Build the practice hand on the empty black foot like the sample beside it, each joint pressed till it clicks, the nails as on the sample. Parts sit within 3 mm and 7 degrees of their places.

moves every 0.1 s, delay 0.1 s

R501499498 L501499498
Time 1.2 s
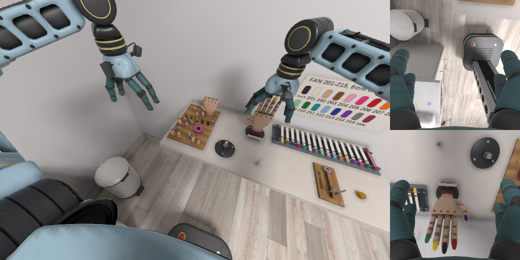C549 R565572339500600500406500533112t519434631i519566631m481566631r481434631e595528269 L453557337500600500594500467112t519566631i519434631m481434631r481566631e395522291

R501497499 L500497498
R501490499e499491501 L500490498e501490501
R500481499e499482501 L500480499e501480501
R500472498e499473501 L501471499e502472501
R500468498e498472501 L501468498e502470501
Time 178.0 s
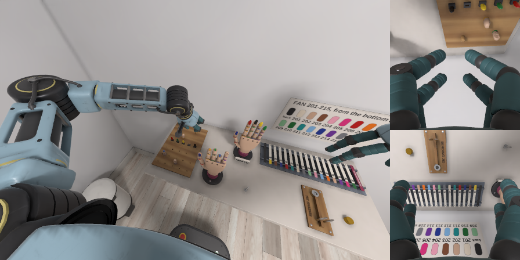C549 R608571290500600500406500533112t519434631i519566631m481566631r481434631e625538219 L496608357519589541409501540023t519520631i519481631m481481631r481520631e412545314

L472550530504495499500
L474548528504496499500
L479542523503496499500e502513501
L484534518e506511503
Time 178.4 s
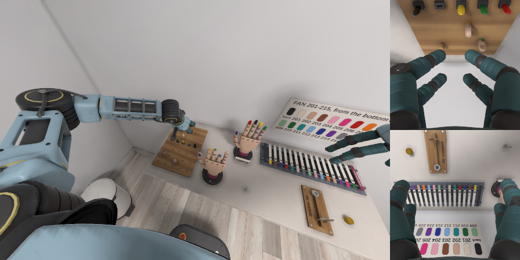C549 R608571290500600500406500533112t519434631i519566631m481566631r481434631e626538219 L486626368518587546406501535023t519520631i519481631m481481631r481520631e411551313

L491522511
hold
hold
hold
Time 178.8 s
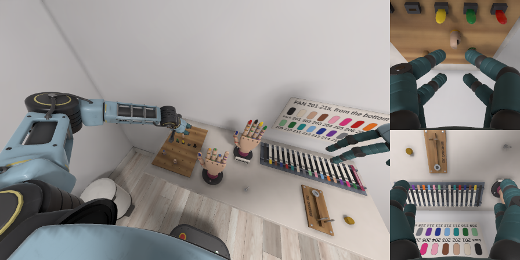C549 R608571290500600500406500533112t519434631i519566631m481566631r481434631e625538219 L483632371517587547406500534023t519520631i519481631m481481631r481520631e411553313

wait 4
L500499499
hold
hold
L501507501
L502514503
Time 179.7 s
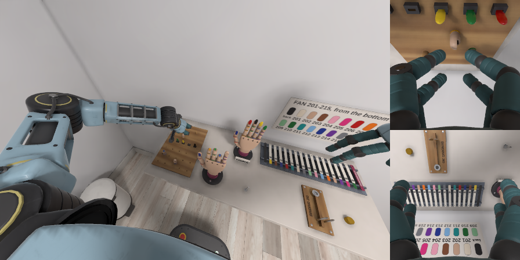C549 R608571290500600500406500533112t519434631i519566631m481566631r481434631e626538219 L484632371517587547406500534023t519520631i519481631m481481631r481520631e412553314

L502520505
L502520505
L501518504
L501513503501500500500
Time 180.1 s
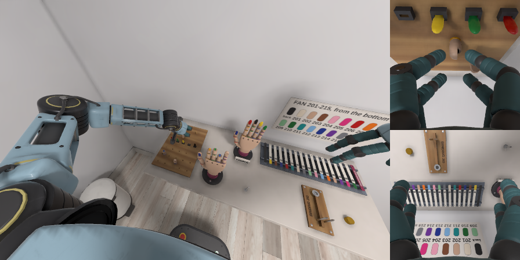C549 R608571290500600500406500533112t519434631i519566631m481566631r481434631e625538219 L485639373517587547406500534023t519520631i519481631m481481631r481520631e415556315

L500508501
hold
hold
Lt500496500i500504500m500504500r500496500
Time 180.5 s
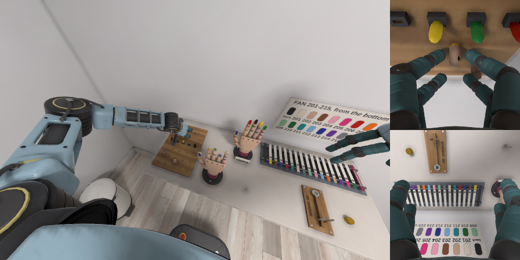C549 R608571290500600500406500533112t519434631i519566631m481566631r481434631e625538219 L485641374517586547406500534023t519520631i519481631m481481631r481519631e416557315

hold
Lt500496500i500504500
Lt500496500i500504500m500504500r500496500
Lt500496500i500504500
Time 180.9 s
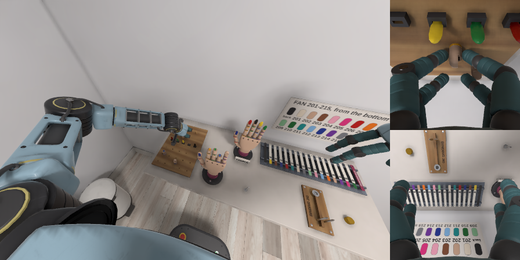C549 R608571290500600500406500533112t519434631i519566631m481566631r481434631e625538219 L485641374517586547406500534014t519515631i519485631m481485630r481515631e416557315

Lt500498500i500505500m500504500r500496500
Lt500502500i500499500m500504501r500496501
Li500499500
Lm500504500r500496500
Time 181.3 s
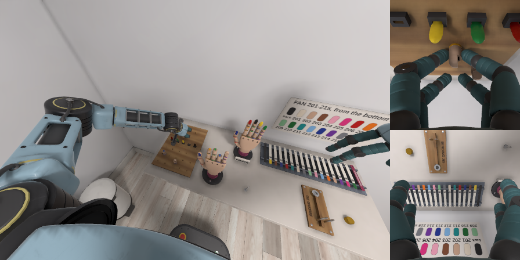C549 R608571290500600500406500533112t519434631i519566631m481566631r481434631e625538219 L485641374517586547406500534015t519516631i519485631m481489631r481511631e416557315

Lm500505500r500495500
Lm500505500r500495500
Lm500505500r500495500
Lt500489496i500519492m500516492r500484492
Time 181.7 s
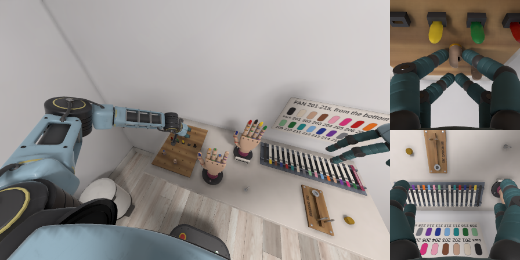C549 R608571290500600500406500533112t519434631i519566631m481566631r481434631e625538219 L485641374517586547406500534015t519516631i519485631m481493632r481507632e416557315

Lt500496500i500506499m500503499r500497499
Lt500498499i500505498m500506497r500494497
Lt500487494i500521490m500523487r500477487
Lt500476486i500536476m500536472r500464472
